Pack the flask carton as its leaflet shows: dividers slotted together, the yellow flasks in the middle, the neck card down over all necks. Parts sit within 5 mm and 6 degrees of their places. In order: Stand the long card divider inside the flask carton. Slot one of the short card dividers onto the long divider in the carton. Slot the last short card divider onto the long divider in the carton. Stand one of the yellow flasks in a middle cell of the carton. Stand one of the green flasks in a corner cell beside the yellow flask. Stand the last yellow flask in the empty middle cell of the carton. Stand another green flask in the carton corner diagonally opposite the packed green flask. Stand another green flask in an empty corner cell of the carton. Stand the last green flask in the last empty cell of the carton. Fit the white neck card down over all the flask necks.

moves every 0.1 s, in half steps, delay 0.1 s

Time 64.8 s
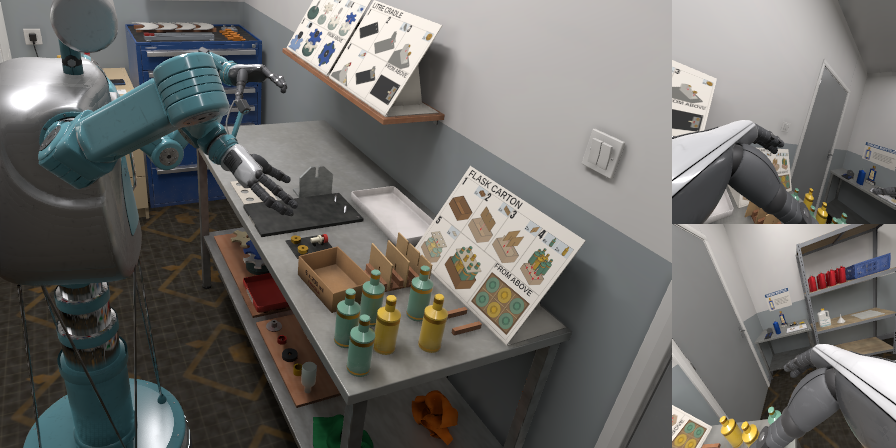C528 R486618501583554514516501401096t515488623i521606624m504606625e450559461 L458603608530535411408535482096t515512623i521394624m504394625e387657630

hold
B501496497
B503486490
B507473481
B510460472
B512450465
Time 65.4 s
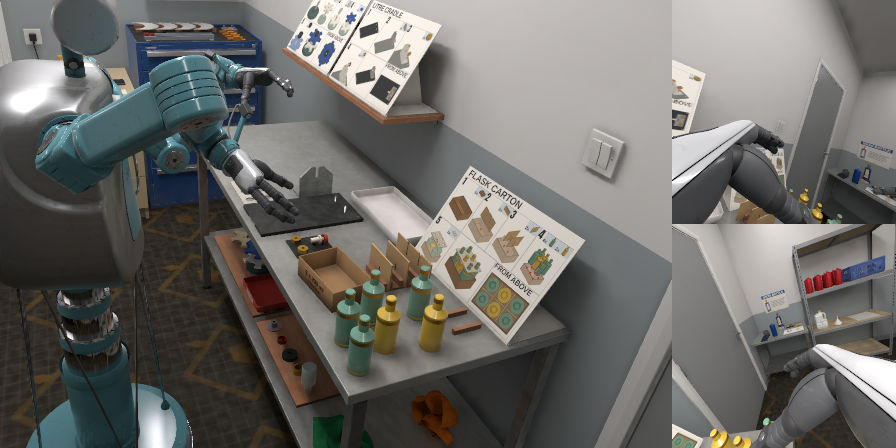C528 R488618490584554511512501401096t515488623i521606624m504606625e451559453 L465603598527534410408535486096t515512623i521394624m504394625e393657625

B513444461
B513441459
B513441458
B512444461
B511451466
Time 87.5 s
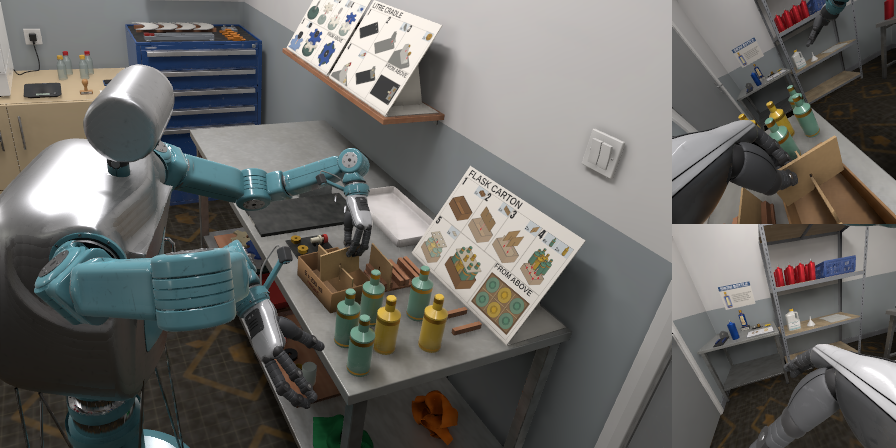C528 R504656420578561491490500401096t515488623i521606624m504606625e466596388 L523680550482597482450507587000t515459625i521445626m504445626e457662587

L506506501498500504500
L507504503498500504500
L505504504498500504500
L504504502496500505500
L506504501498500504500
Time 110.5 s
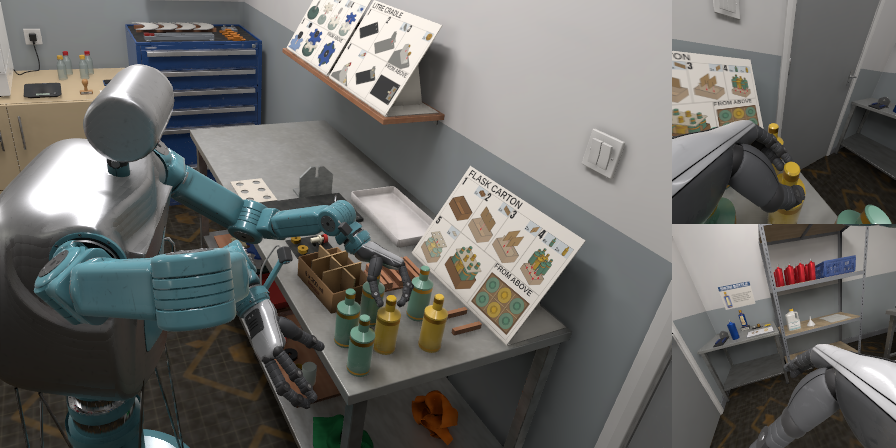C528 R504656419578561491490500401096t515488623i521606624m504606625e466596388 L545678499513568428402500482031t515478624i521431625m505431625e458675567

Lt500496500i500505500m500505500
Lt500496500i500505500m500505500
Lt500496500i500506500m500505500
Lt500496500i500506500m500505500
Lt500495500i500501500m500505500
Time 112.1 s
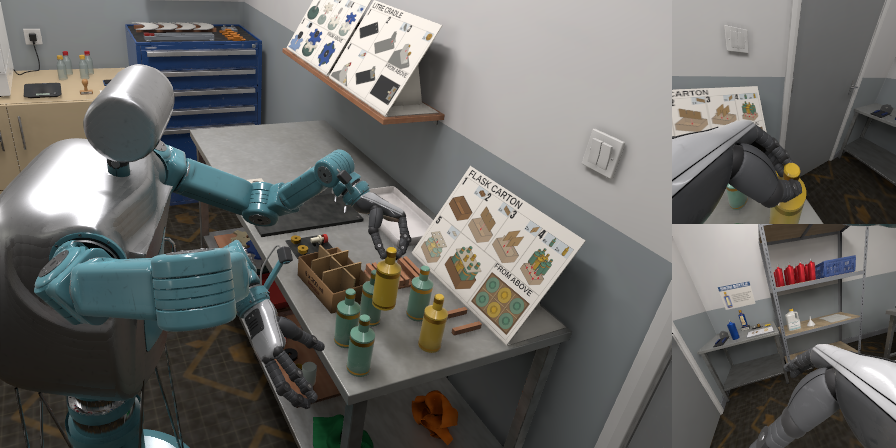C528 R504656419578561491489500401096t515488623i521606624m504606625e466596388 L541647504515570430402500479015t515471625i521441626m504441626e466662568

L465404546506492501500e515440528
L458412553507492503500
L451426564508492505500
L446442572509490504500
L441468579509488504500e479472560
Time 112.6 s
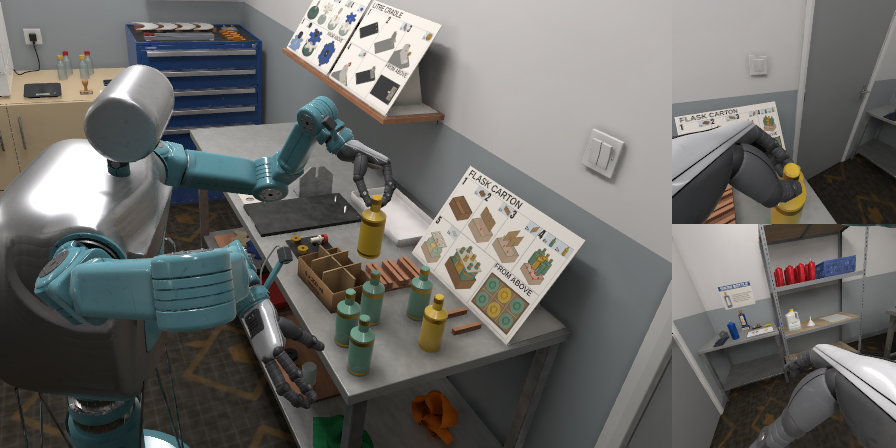C528 R504656419578561491490500401096t515488623i521606624m504606625e466596388 L530625518518574436404499472015t515471625i521441626m504441626e469648575

L436494583510488505500e460474587
L438526582510488505500e444490594
L444554573509488506500e432508590
L455578559506492506500e425522580
L463590547506494506500e426536563
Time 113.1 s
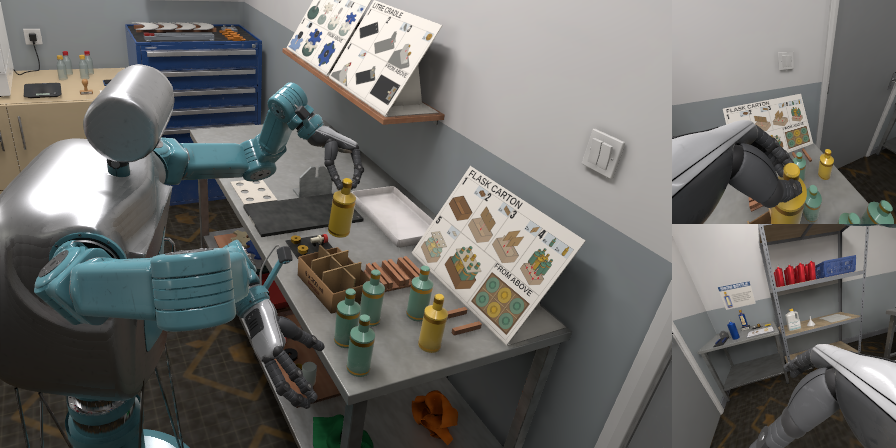C528 R504656420578561492490500401096t515488623i521606624m504606625e466596388 L515630538523580445408499461015t515471625i521441626m504441626e458644596

L474594533505494504500e435542543
L482584521504496502500
L492554510
hold
hold
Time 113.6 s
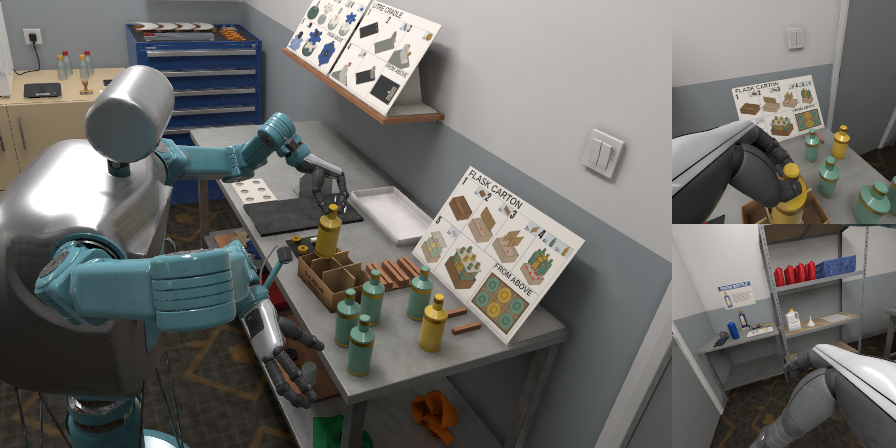C528 R504656420578561492490500401096t515488623i521606624m504606625e466596388 L510649545523582448410499457015t515471625i521441626m504441626e443654607

L500498500
hold
hold
hold
L501516502
L503532501503500501500
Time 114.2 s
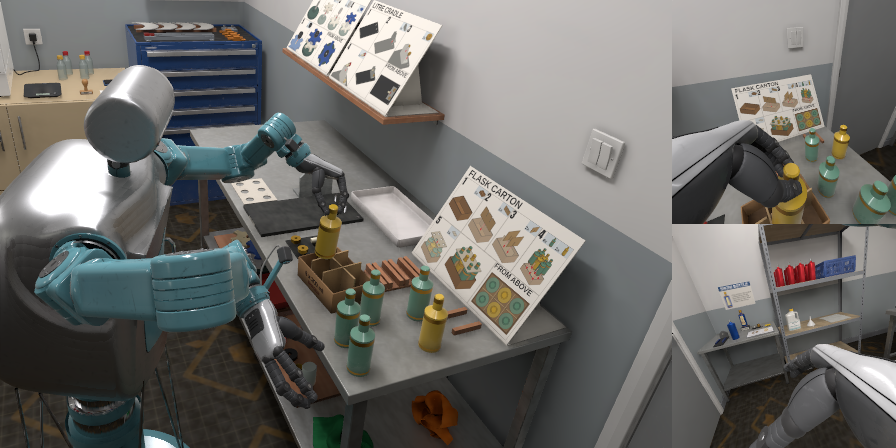C528 R504656419578561491490500401096t515488623i521606624m504606625e466596388 L510649545523582448409498458015t515471625i521441626m504441626e442654607

L503540501
L502536499
L502524496t503483495i500511496m500505497
L503510493
L500506500493500497500
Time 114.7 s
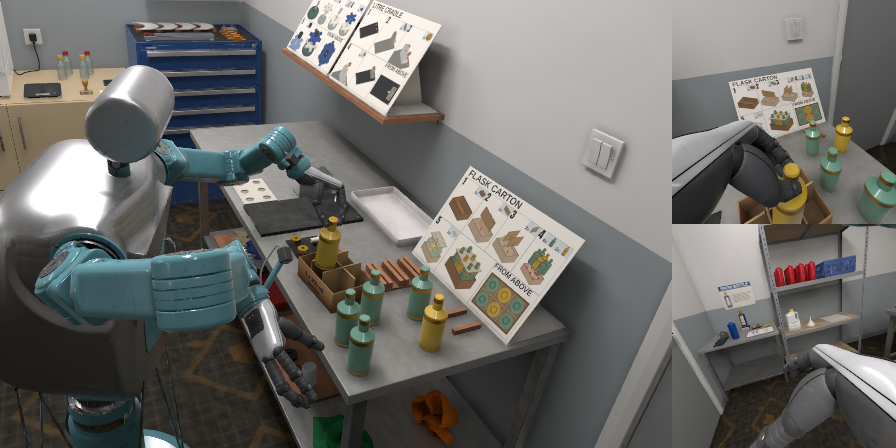C528 R504656420578561491490500401096t515488623i521606624m504606625e466596388 L511657545523583449409499458015t515471625i521441626m504441626e439657607

L496510512489500493500
L492514521485500491500
L492516524484500489500
L494518520486500492500
L496522517490498495500
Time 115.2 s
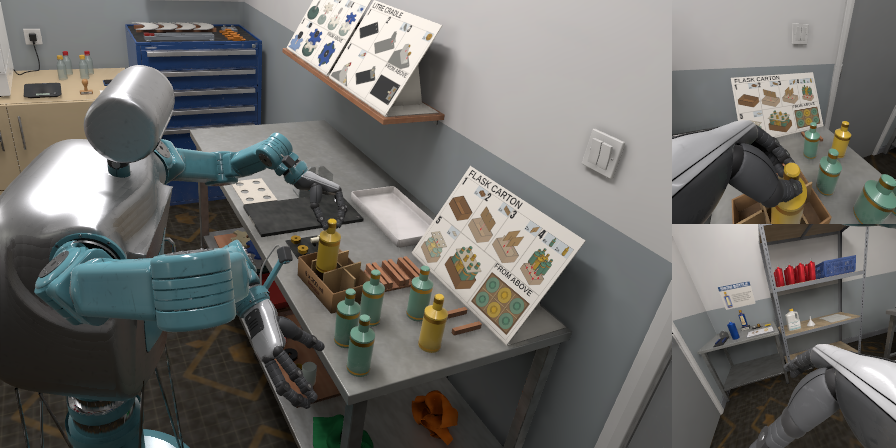C528 R504656420578561492490500401096t515488623i521606624m504606625e466596388 L510660547527576441409500458015t516471625i522441626m504441625e430660611

L495532510
L494542506496500498500
L497552502
L498558501
L499550498
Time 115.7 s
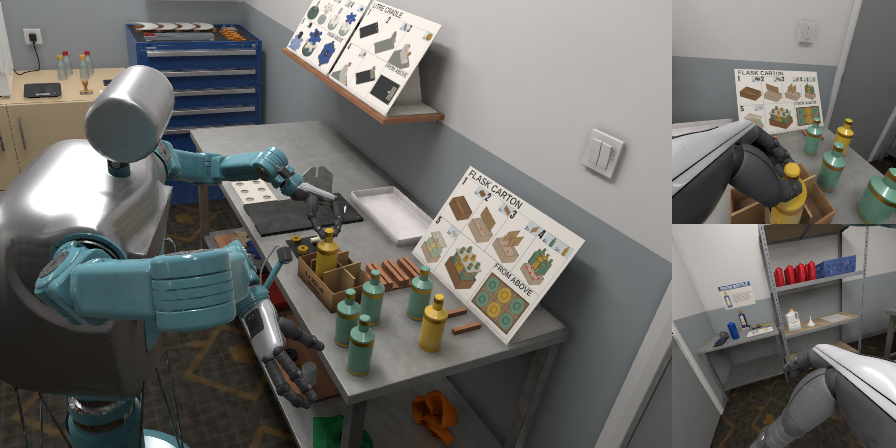C528 R504656419578561492490500401096t515488623i521606624m504606625e466596388 L509670550530572437409500457015t516471625i522441626m504441625e420663614

L499532498
L499514498
L498504501
hold
L500502500
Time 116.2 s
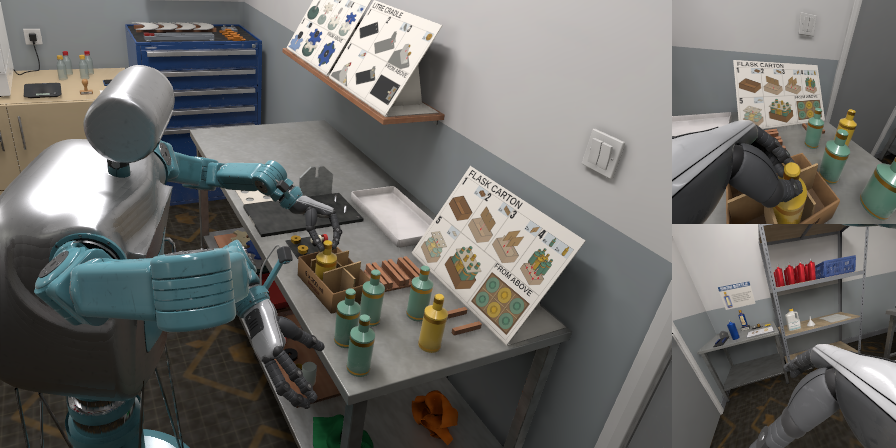C528 R504656419578561491490500401096t515488623i521606624m504606625e466596388 L509677550530571437410500457015t516471625i522441626m504442625e417666613

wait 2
Lt502487496i499508497m500503499
Lt500496499i500503499m500501500
Lt500501500i500499500m500499500
Lt500501500i500499500m500499500
Lt500502500i500498500m500498500
Lt500502500i500498500m500497500
Lt500505500i500493500m500492500
Lt500506500i500490500m500491500
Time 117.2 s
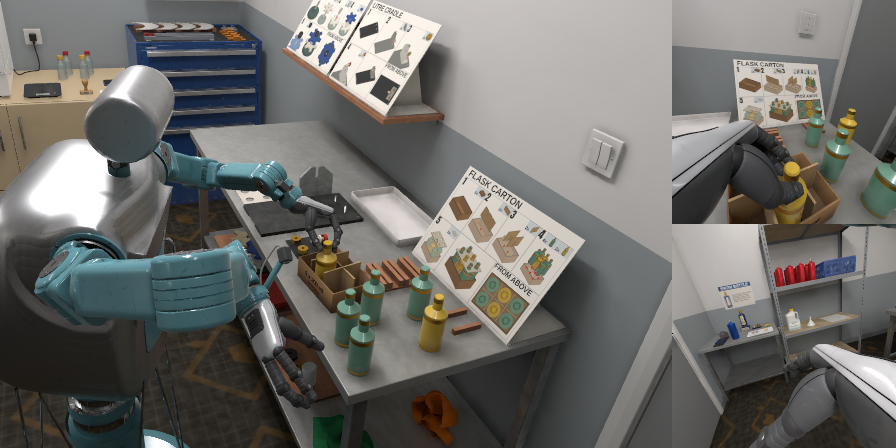C528 R504656419578561491490500401096t515488623i521606624m504606625e466596388 L509677550530572437410500457021t516474625i522438626m504438625e417666613

L500500500t499503500i499492500m500492500
Lt499500500
hold
hold
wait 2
L504474491499502498500t500504500i500496500m500495501
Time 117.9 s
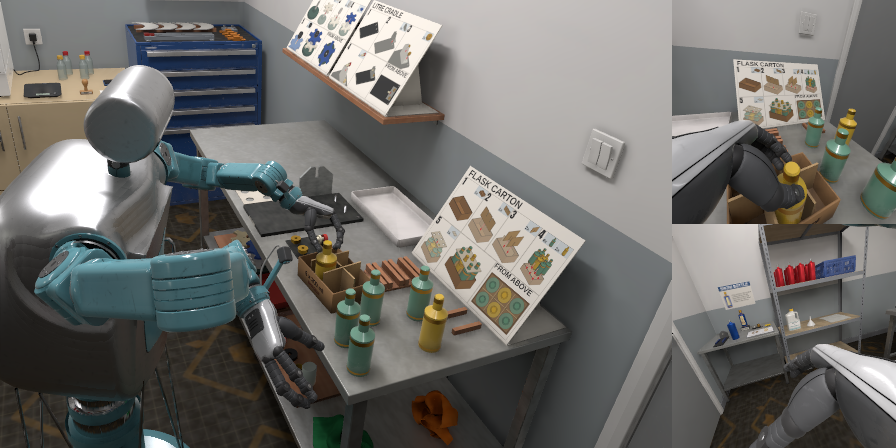C528 R504656419578561491490500401096t515488623i521606624m504606625e466596388 L509677550530572437410500457033t515477625i521429626m504429625e417666613

L508450476496506498500t500510500i500490500m500490501
L517452444493512497500t500512500i500489500m500488500
L527472415489516497500e568524457
L533484399488518496500
L534490396487520494500m500499500
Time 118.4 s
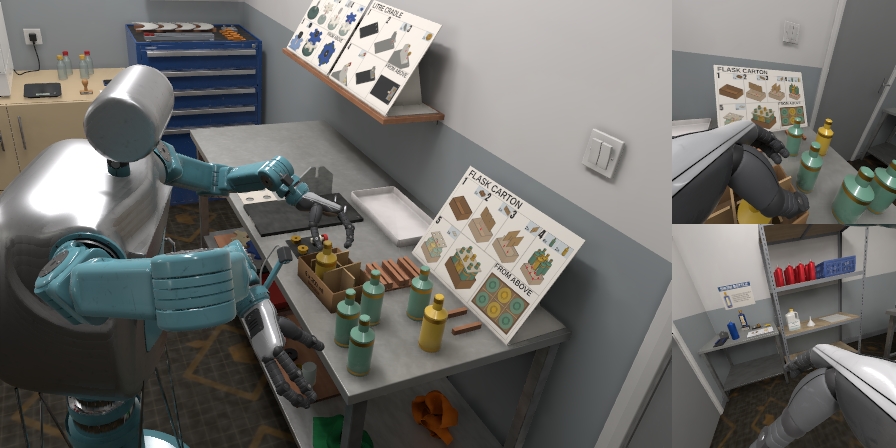C528 R504656420578561491489500401096t515488623i521606624m504606625e466596388 L513669536525567430406500466056t515489625i521418626m504417625e427668608

L532496397487518494500
L532498397488516496500
L531498403489514497500
L527500415492510498500
L515500448494506499500
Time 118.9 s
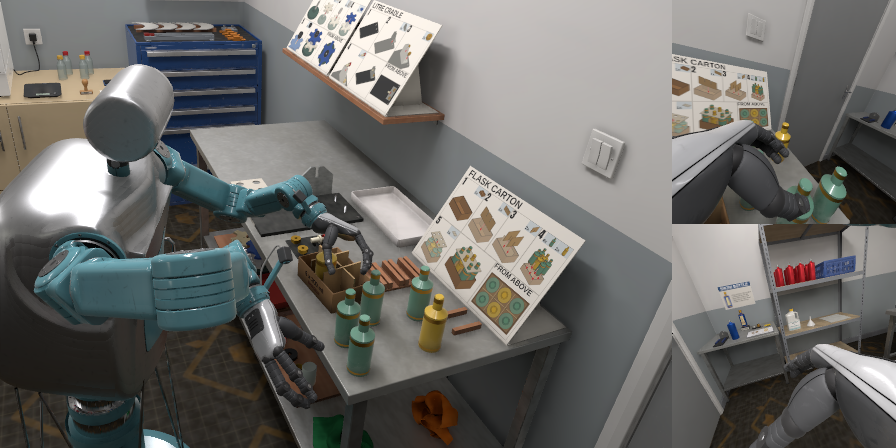C528 R504656419578561491489500401096t515488623i521606624m504606625e466596388 L521667509516559420402500481058t515490625i521417626m504416625e444675590

hold
hold
hold
hold
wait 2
L503520493t500495500i500504500m500505500
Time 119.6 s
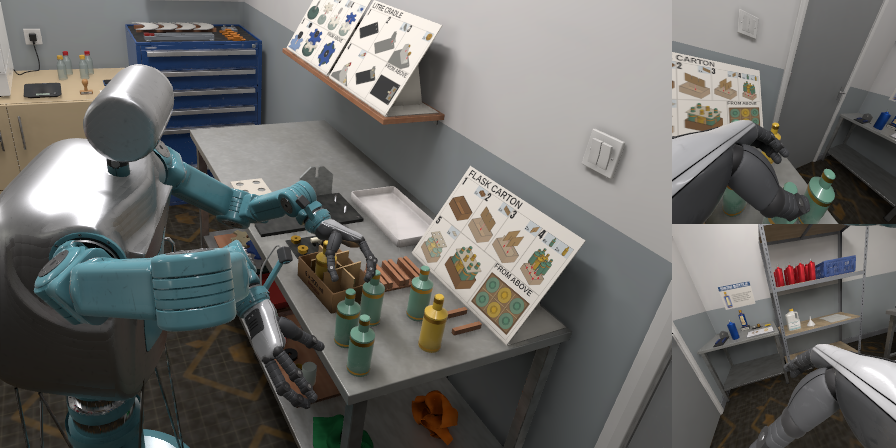C528 R504656419578561491490500401096t515488623i521606624m504606625e466596388 L522667504514557419402500482058t515490625i521417626m504416625e447676585

L503538486
L501542487m500505500
L500538493t500496500i500506500m500505500
L501532497t500496500m500505500e492508503
L500526500t500496500i500506500m500505500
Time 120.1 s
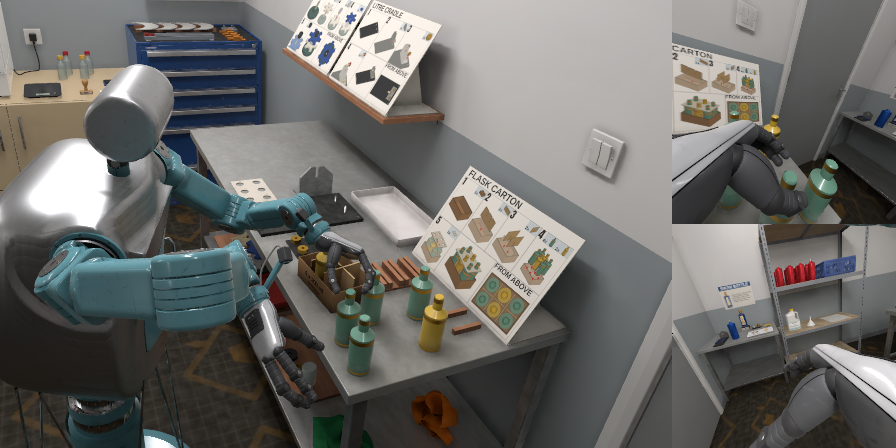C528 R504656419578561491490500401096t515488623i521606624m504606625e466596388 L522675502514557419402500482048t515485625i521422626m504422625e444680584

L501514502t500496500i500507500m500505500
Lt500496500i500507500m500505500
Lt500495500i500507500m500505500
Lt500495500i500508500m500505500
Lt500495500i500507500m500505500
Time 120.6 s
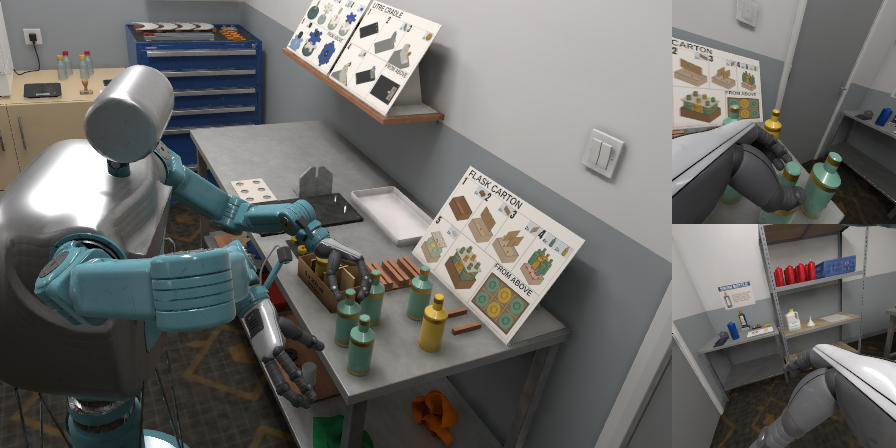C528 R504656419578561491489500401096t515488623i521606624m504606625e466596388 L522678502514557419402500482034t515480625i521431626m504430625e443681584

Lt500495500i500508500m500505500
Lt500494500i500508499m500505500
Lt500494500i500508499m500505500
Lt500499500i500502499m500505500
Lm500506500
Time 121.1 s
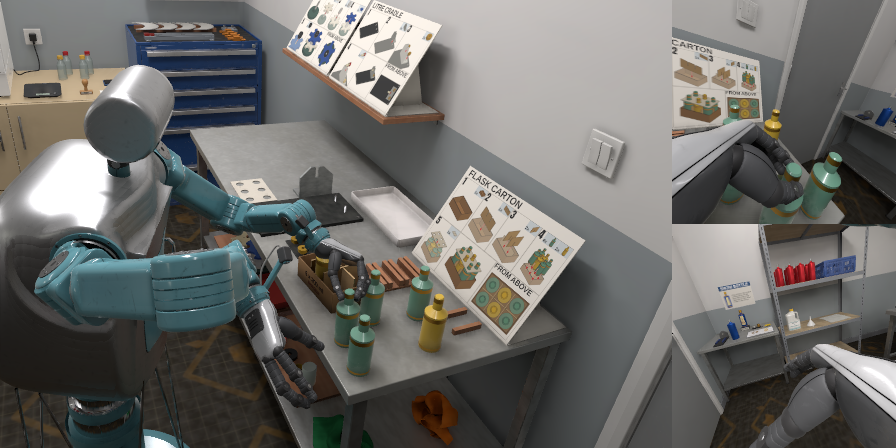C528 R504656419578561491490500401096t515488623i521606624m504606625e466596388 L522678502514557419402500482019t515474625i521441626m504438626e443681584

Lm500506500
Lt500493498i500505498m500501499
Lt500486497i500508498m500501498
Lt501480495i499511497m500503498
L500496500t501480495i499513496m500505498
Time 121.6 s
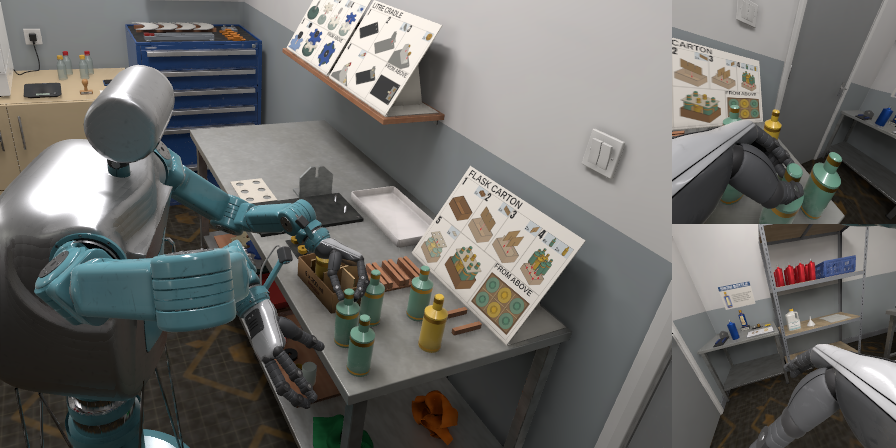C528 R504656419578561491490500401096t515488623i521606624m504606625e466596388 L522678502514557419402500482017t515474625i522442626m504441626e443681584

L499472503
L498442508500498500500t502482495i499514495m501506497
L495416522502494499500
L491408539503490501500
L490414559503486501500
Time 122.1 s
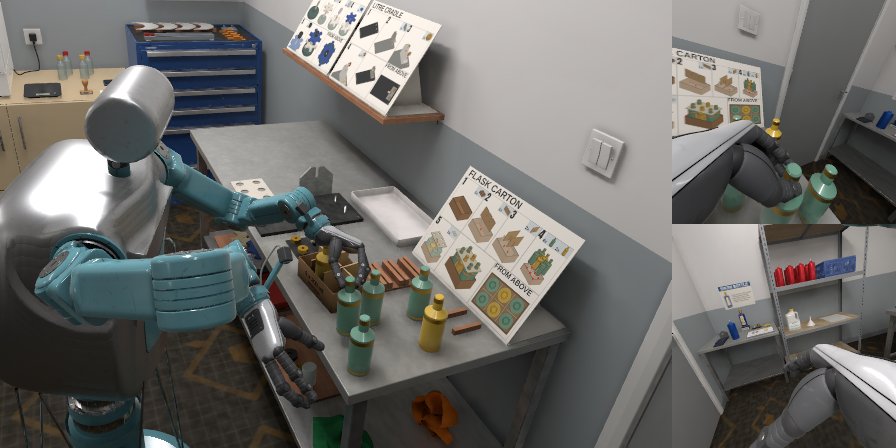C528 R504656419578561491490500401096t515488623i521606624m504606625e466596388 L522668504516558420402500480015t514472625i522442626m504441625e447677585

L486426572503484501500
L483444586503482501500
L480458593503482501500e468468558
L482476592504480502500e460472556
L485486581504482502500t504482495e460480546
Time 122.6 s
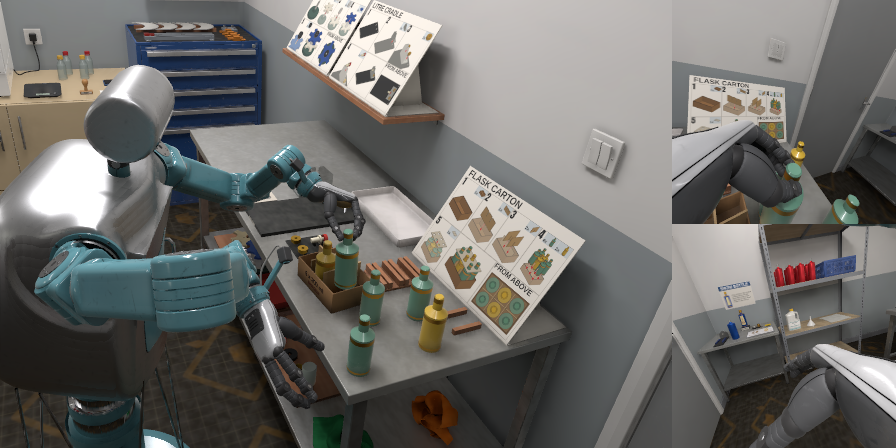C528 R504656419578561492490500401096t515488623i521606624m504606625e466596388 L519651524528560425406500466015t514472625i522442626m505441625e445668596

L491494550503488501500e475490528
L497498518
hold
hold
hold
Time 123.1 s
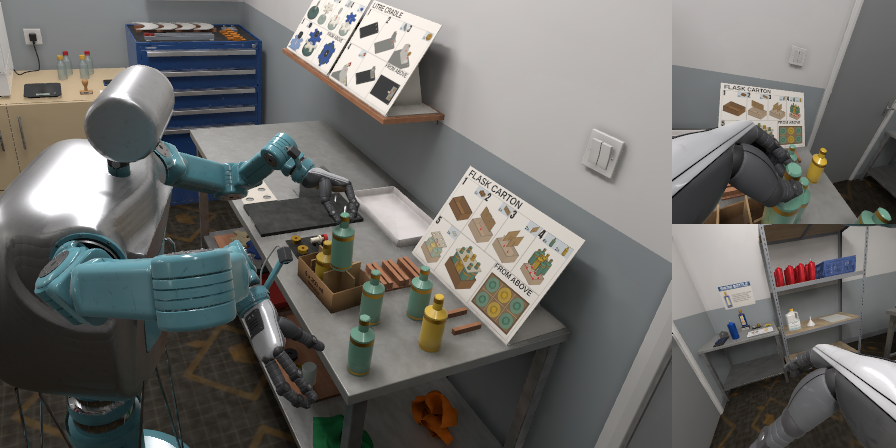C528 R504656419578561491490500401096t515488623i521606624m504606625e466596388 L517649536534561429410500457015t515472625i522442626m505441625e439665603

hold
hold
L498508501497500502500
L498516501495500503500
L498530501
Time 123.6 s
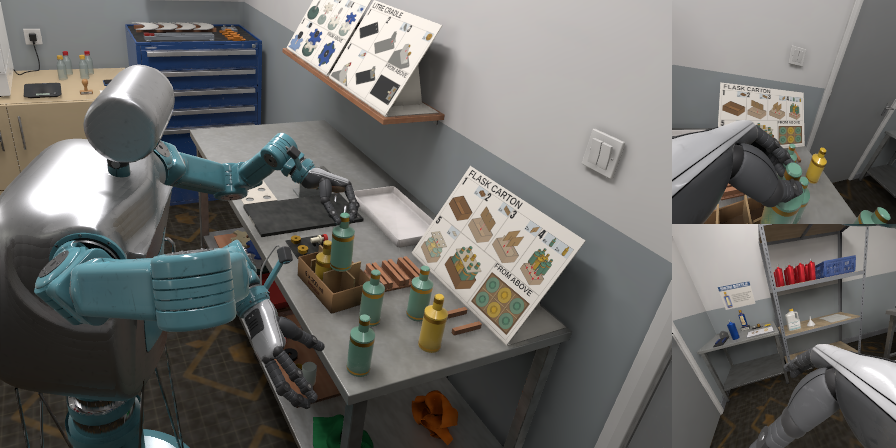C528 R504656419578561491489500401096t515488623i521606624m504606625e466596388 L517650536534561428410500457015t515472625i522442626m505441625e439666603

L500538500497500499500
L500540500
L500536504
L499528510
L500520514
